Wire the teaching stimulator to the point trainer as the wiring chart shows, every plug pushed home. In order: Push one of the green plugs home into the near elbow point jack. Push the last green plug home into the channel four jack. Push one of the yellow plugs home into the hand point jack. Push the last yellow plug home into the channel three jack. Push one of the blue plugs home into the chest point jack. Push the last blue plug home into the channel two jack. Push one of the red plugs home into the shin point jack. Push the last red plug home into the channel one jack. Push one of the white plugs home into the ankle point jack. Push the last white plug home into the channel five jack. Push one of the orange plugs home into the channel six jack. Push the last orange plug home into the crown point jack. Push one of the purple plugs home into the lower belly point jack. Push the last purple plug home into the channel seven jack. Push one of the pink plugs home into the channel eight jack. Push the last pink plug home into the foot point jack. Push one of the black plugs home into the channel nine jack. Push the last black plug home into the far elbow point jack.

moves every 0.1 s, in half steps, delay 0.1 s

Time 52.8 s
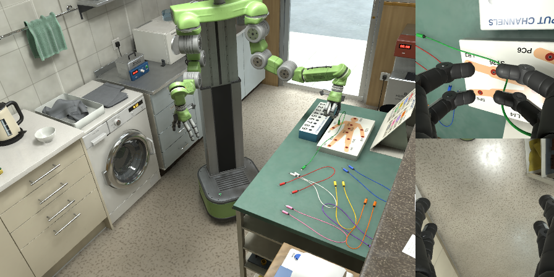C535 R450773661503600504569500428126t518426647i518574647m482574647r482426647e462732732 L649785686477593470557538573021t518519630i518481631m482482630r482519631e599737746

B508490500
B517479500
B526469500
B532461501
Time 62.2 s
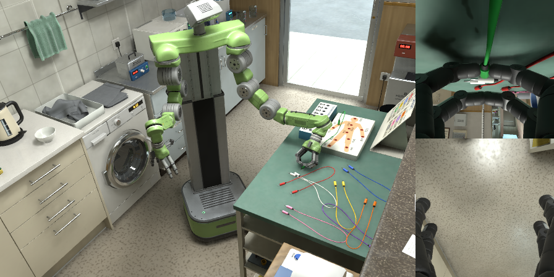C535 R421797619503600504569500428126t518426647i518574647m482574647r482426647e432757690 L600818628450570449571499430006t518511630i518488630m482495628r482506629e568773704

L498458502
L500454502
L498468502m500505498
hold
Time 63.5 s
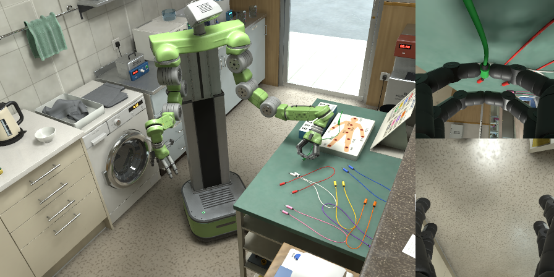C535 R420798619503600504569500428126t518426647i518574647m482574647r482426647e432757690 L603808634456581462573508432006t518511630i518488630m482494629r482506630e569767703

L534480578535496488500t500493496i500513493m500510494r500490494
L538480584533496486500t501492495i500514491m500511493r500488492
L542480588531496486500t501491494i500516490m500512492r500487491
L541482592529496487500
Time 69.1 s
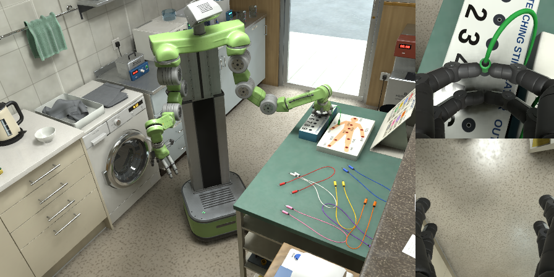C535 R421797619503600504569500428126t518426647i518574647m482574647r482426647e432757690 L651806731518585550594500467006t519511630i518489631m482494630r482506630e569775720

Lt500496499i500506497m500505498r500496498
L498498500t500494497i500509495m500508495r500492495
L498500498t500492496i500512493m500511494r500489494
L498504498496498502500
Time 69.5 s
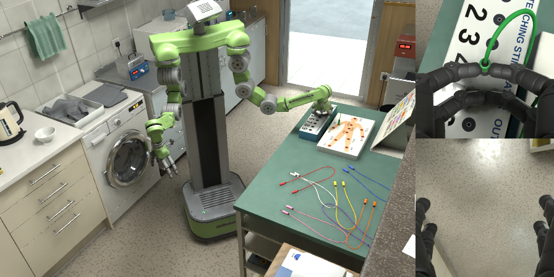C535 R421797619503600504569500428126t518426647i518574647m482574647r482426647e432757690 L651806731518585550594500467006t519511631i518489631m482494630r482506630e569775720

L498506500492498504500t500491495i500514492m500511493r500488493
L498508502492500504500t500490494i500516490m500514491r500486491
L498512502492502504500t500488493i500518489m500516489r500484489
Lt500487491i500520486m500518487r500482487
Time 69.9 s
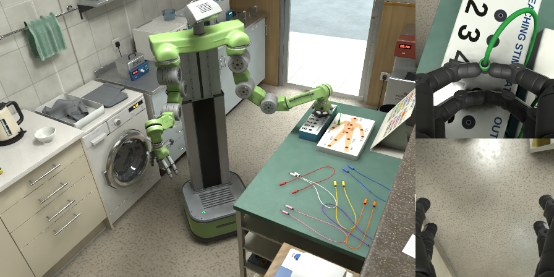C535 R420798619503600504569500428126t518426647i518574647m482574647r482426647e432757690 L651807731516588545595500467006t519510631i518488631m482495630r482505630e570774721

Lt499485490i500523484m500519485r500480485
Lt499484489i500525483m500521484r500479484
hold
hold
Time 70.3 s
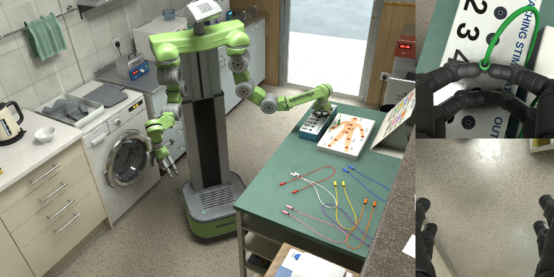C535 R420798619503600504569500428126t518426647i518574647m482574647r482426647e432757690 L651807731515588545594500467006t518510631i518488631m482495630r482505630e570774721

L498502502t501488491i500520486m500516488r500484487
L498498502498498502500t501496496i500509494m500503496r500497495
L498490504486498505500t500504500i500498499m500492500r500508500
L500480508474500509500t500506500i500495499m500489501r500511501
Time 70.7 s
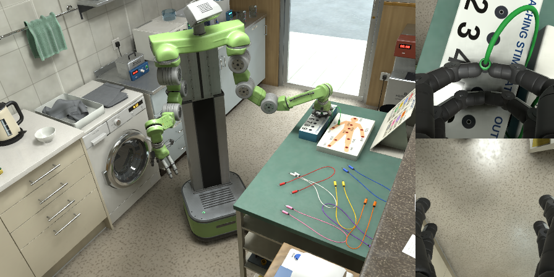C535 R421798619503600504569501428126t518426647i518574647m482574647r482426647e432757690 L651807731513590541595501468006t518512631i518489631m482494628r482507629e571773722

L500472508467500510500t500506500i500494500r500509502
L500474508465500510500t500503500
L500482506476500507500m500498501
Lt500499500
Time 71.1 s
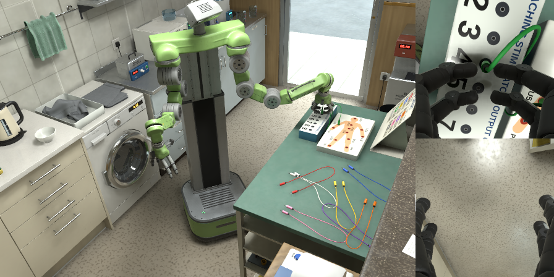C535 R420797619503600503569500428126t518426647i518574647m482574647r482426647e432757690 L651802732507598520595500468017t518517631i518484630m482484630r482515631e575768726

hold
L498498500t500497500i500502500m500502500r500498500
Lt500495500i500505500m500505500r500495500
Lt500495500m500505500
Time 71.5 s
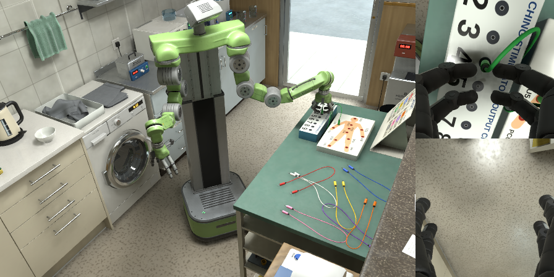C535 R421797619503600504569501428126t518426647i518574647m482574647r482426647e432757690 L651802731506598520595500468012t518514631i518485631m482486631r482514631e575767726

Lt500496500i500505500m500504500r500496500
Lt500498498i500505497m500505497r500495497
L498498502t500501500i500501500m500501500r500499500
Lt500500499i500503499m500503499r500497499
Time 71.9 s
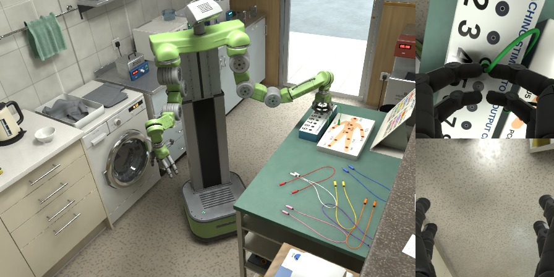C535 R421797619503600504569500428126t518426647i518574647m482574647r482426647e432757690 L651802731506598520595500468004t518510630i518490629m482491629r482509629e575767726

L498508502t500497499i500505498m500505498r500495498
L496520502t500494497i500509496m500509496r500492496
L494528502t500496498i500507497m500506497r500494497
L494538502t500497499i500506498m500504498r500497498
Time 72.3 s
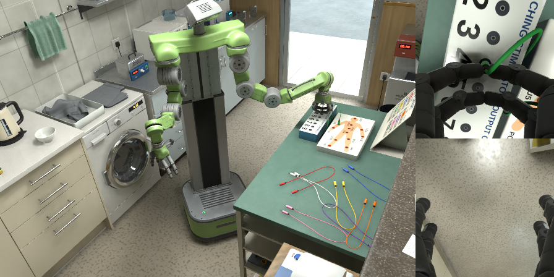C535 R420798619503600504569500428126t518426647i518574647m482574647r482426647e432757690 L651804731508598520595499468003t518510628i518491629m482494629r482506628e575769726

L496536502t500497500i500505499m500503499r500497499
L496528502
Lt500495500i500507498m500505497r500495497
Li500508498
Lr500494496
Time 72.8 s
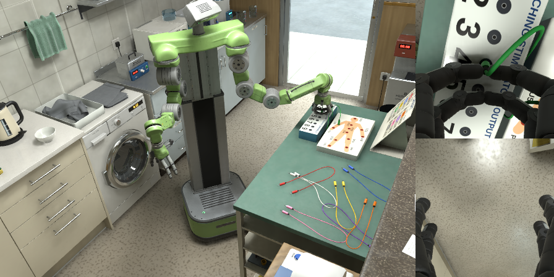C535 R420798619503600504569500428126t518426647i518574647m482574647r482426647e432757690 L651805731508598520595499468004t518510627i518490627m482494629r482506629e574770726

L496516502t500497501i500506500m500503498r500497498
L496506502t500502503i500499502m500496501r500504501
L496494504t500506503i500493503m500490502r500510502
L496484504t500502503i500496503m500494502r500506502
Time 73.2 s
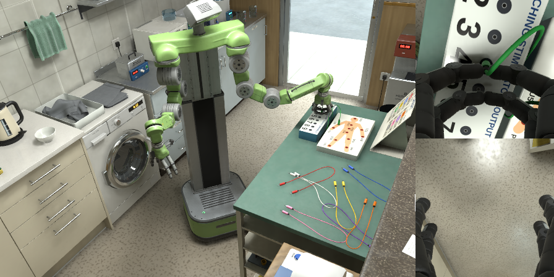C535 R421798619503600504569500428126t518426647i518574647m482574647r482426647e432757690 L651805731507598520595500468006t518512629i518490629m482491630r482510629e574769726

L498476502t500508502i500492502m500491501r500509501
L498472502t500510501i500489500m500489500r500511500
L496474502t500515501i500485500m500484500r500516500
L498476502t500515503i500483503m500483503r500517503
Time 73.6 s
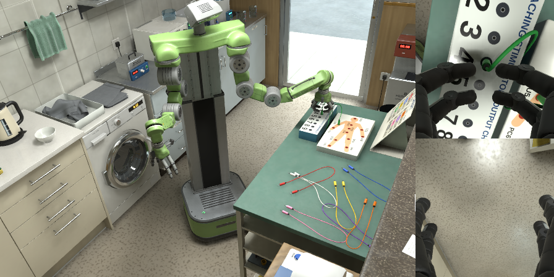C535 R421797619503600504569500428126t518426647i518574647m482574647r482426647e432757690 L651799732507598520595500468030t518523631i518478631m482478631r482522630e575766727

L498484500i500488503r500512503
Lt500504499i500495499m500496499r500504499
L498494502t500503503i500494505m500494505r500506505
L498488502t500507510i500490513m500490513r500510513
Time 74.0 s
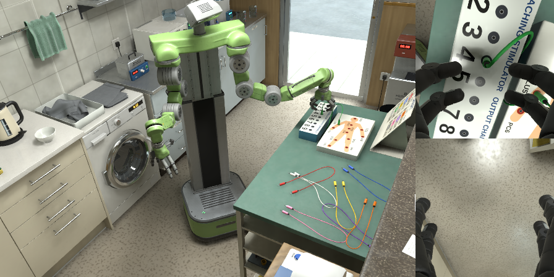C535 R421797619503600504569501428126t518426647i518574647m482574647r482426647e432757690 L651797731507598520595500468051t518533633i518466633m482467633r482533633e575765726

L498486502t500515514i500486514m500486514r500514514
L498486502m500490508r500510508
L498486502t500507504r500505503
L498486502
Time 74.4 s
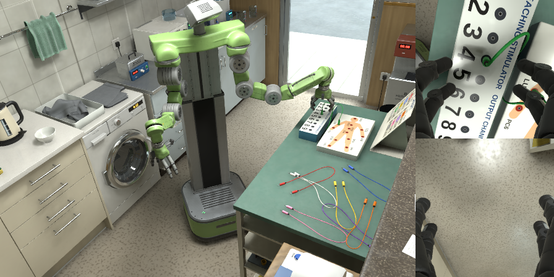C535 R421797619503600504569500428126t518426647i518574647m482574647r482426647e432757690 L651795731506598520595500468079t518548647i518452647m482453646r482548646e576763726

L498484502
L498486502
L498486502
L498484502
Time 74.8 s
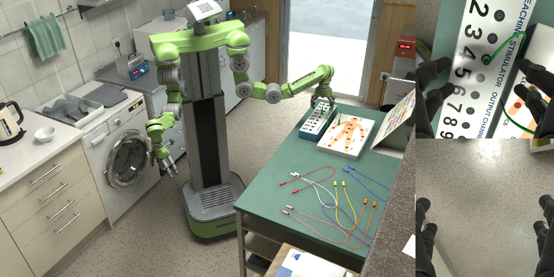C535 R421797619503600504569500428126t518426647i518574647m482574647r482426647e432757690 L651792731507598520595500468080t518548647i518452647m482452646r482548647e576761726

L498480500502510504500
L500474498504524508500
L502476492505530510500
L505482486505530510500
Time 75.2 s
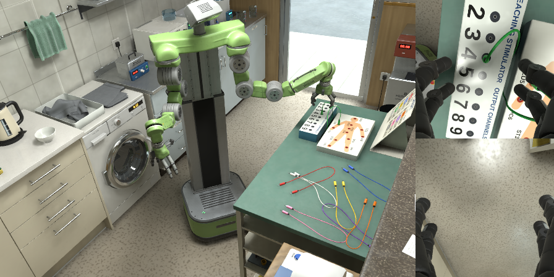C535 R421797619503600504569500428126t518426647i518574647m482574647r482426647e432757690 L651787731504598521589506454080t518548647i518452647m482452646r482548647e578756725

L507486480505530510500
L509490474505530510500
L518490463505530510500
L524492451505528510500
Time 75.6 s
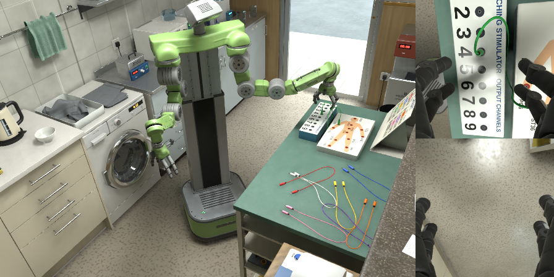C535 R421797619503600504569500428126t518426647i518574647m482574647r482426647e432757690 L654785724501597525575516436080t518548647i518452647m482452646r482548647e582751722

L529494441504522508500
L531496437502518506500
L520496459
L505496486
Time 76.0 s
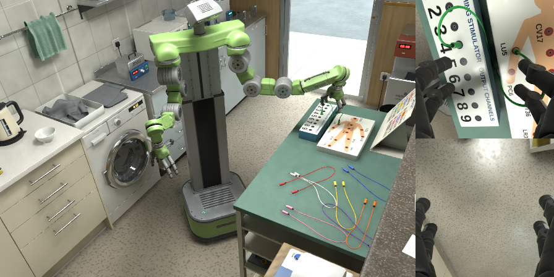C535 R421797619503600504569501428126t518426647i518574647m482574647r482426647e432757690 L660784712499596528565522427080t518548647i518452647m482452646r482548647e590747715

hold
L496496502
L498498502500502500500
hold
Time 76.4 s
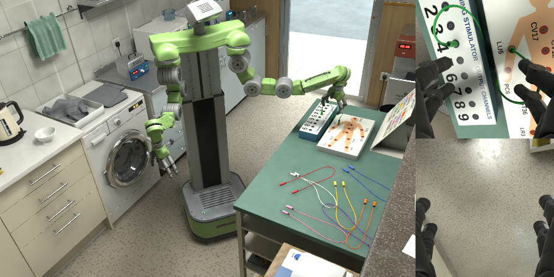C535 R420797619503600503569500428126t518426647i518574647m482574647r482426647e432757690 L660784712500596527565521427080t518548647i518452647m482452646r482548647e590747715

L498498500 B501500498
B505501491
B510503481
B516505469
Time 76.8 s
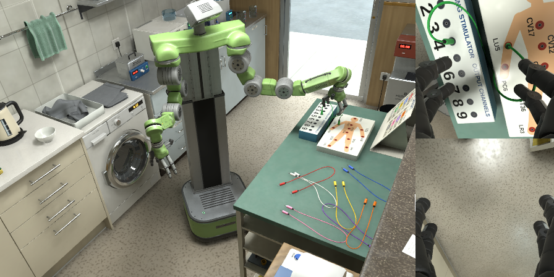C535 R417797620503600503566500425126t518426647i518574647m482574647r482426647e432757689 L660784703501596527561521424080t518548647i518452647m482452646r482548647e590747709

B522506458
B527507448
B531508441
B535509434
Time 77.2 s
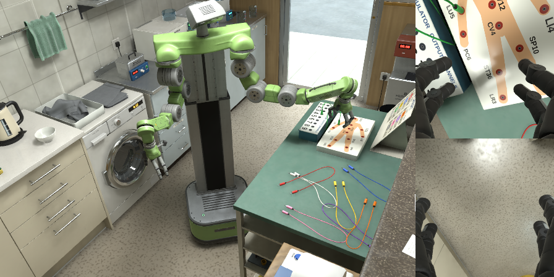C535 R407797619503600503555500417126t518426647i518574647m482574647r482426647e430757687 L659784667505596527550521416080t518548647i518452647m482452646r482548647e590747682

B538510429
B539510426
B540510423
B540510423
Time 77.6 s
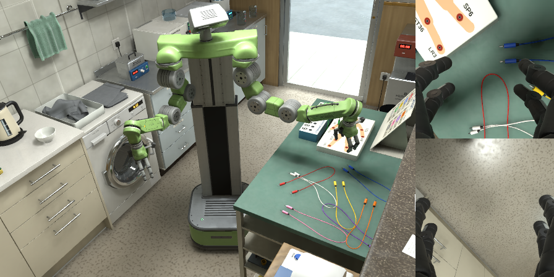C535 R388797623504600502532500405126t518426647i518574647m482574647r482426647e428757682 L644784605511596525527521406080t518548647i518452647m482452646r482548647e582747642

B540509425
B538509428
B534509435
B530508442
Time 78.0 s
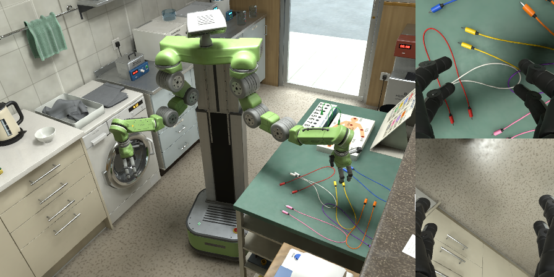C535 R374798628505600501514501401126t518426647i518574647m482574647r482426647e425757679 L622784562516596523509521403080t518548647i518452647m482452646r482548647e567747606

B526507450
B521506459
B516504470
B510503481
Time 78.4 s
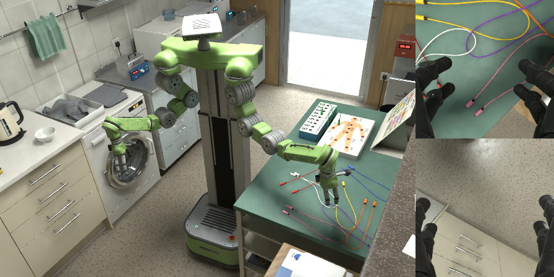C535 R366798634505600501501500400126t518426647i518574647m482574647r482426647e423757678 L603784536519596520496521402080t518548647i518452647m482452646r482548647e554747587

hold
hold
hold
hold
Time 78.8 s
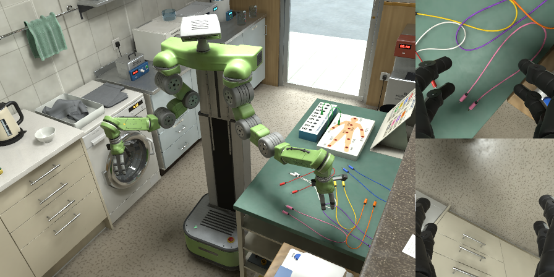C535 R365797635504600500499500400126t518426647i518574647m482574647r482426647e423757678 L602784534519596520495521402080t518548647i518452647m482452646r482548647e553747585

hold
hold
L500498500498484496500t500494498i500505498m500506497r500495498
L502496502496468494500t500490491i500511490m500512489r500489490
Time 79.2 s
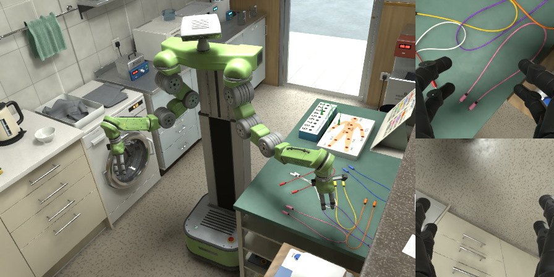C535 R365798635505600501500501400126t518426647i518574647m482574647r482426647e423757678 L601784534519596520500521402077t518546646i518453647m482454646r482547646e553747585

L504496502494464494500t500488488i500512487m500513486r500488487
L504498504494464494500t500488487i500512487m500512488r500488487
L504500504494464492500t500490492i500511492m500511494r500489492
L506500502494462492500i500511496m500511497r500489496
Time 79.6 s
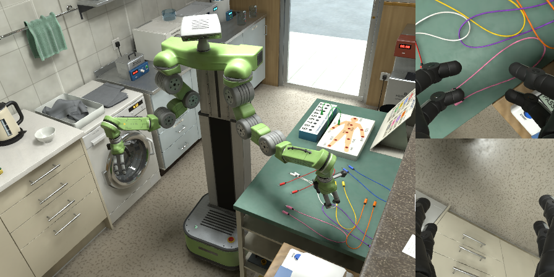C535 R365797635505600500500500400126t518426647i518574647m482574647r482426647e423757678 L603784534518596522528516405045t518531632i518470632m482470632r482530632e553744585

L506500504494462492500i500509499m500506499r500491499
L508500506496464492500t500498499m500506499
L510502508496464492500t500495500i500505500m500505500r500495500
L512502509494464492500t500493500
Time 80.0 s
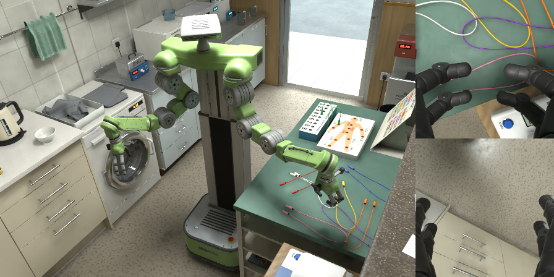C535 R365797635505600500500500400126t518426647i518574647m482574647r482426647e423757678 L604785535518595524555511417031t518526631i518479631m482479630r482522631e554742584

L511502511494464492500t500495500
L511502511496464492500t500496500
L511502511495464490500t500500499i500503499m500502499r500497499
L513504513495464490500t500497498i500508497m500507497r500492497
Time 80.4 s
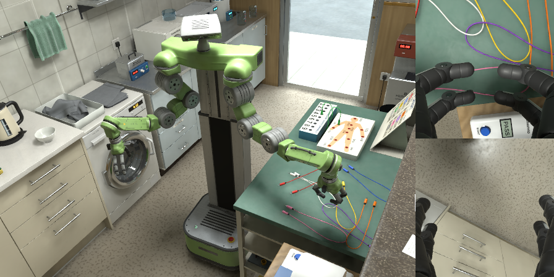C535 R365797635505600500500500400126t518426647i518574647m482574647r482426647e423757678 L607786536517595525576503435023t518520631i518481631m482481630r482519631e556741585

L513504515496464492500t500500499i500501499m500501499r500499499
L515504515496464492500t500499501i500498501m500498501r500502501
L517504515495464490500
L517506517497464490500
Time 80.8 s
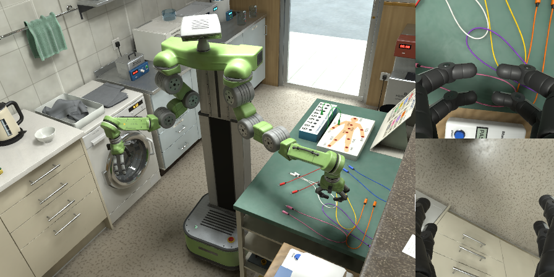C535 R365797635505600500500500400126t518426647i518574647m482574647r482426647e423757678 L611787539517595527591496459021t518519631i518482630m482482630r482518630e558740585

L515506519497464490500
L517506519497464490500i500499500
L517506519495464490500
L517506521495464490500
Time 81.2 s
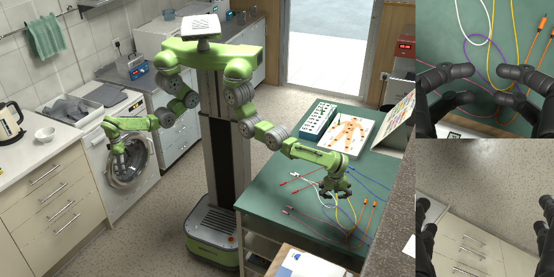C535 R365797635505600500500500400126t518426647i518574647m482574647r482426647e423757678 L615789543516594529598487486022t518519631i518481631m482481630r482519631e559739587

Re500502500 L517506521497464490500e508484508
Re500504500 L519506521497464488500e508484506
L519506523497464488500
L517508525497466490500e510510506
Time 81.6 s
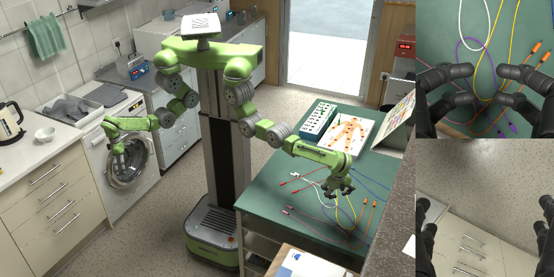C535 R365798635505600500500500400126t518426647i518574647m482574647r482426647e422757678 L619791547516594531597479514022t518519631i518481631m482481630r482519631e561737588

L519506523497466488500e510516506
L519508523497464488500
L519508525497464488500
L519508527497464488500
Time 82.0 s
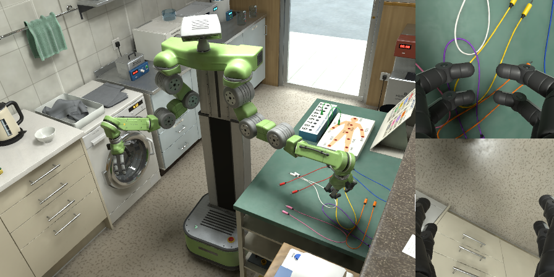C535 R365797635505600500499500400126t518426647i518574647m482574647r482426647e422757678 L623793552516593532587471540022t518519631i518481631m482481630r482519631e563739590

L519508527497464490500
L517506523497468490500
L509504516496480492500
L502500508
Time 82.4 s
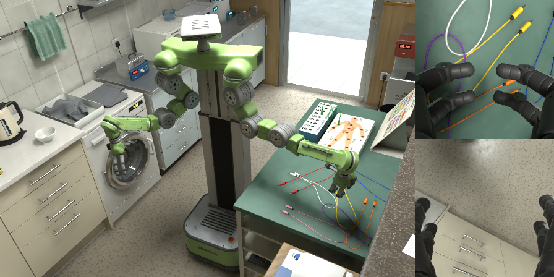C535 R365797635505600500499500400126t518426647i518574647m482574647r482426647e422757677 L627795556515593533573467560022t518519631i518481631m482481630r482519631e565739592

L500498502500500500500
hold
L498498502
hold
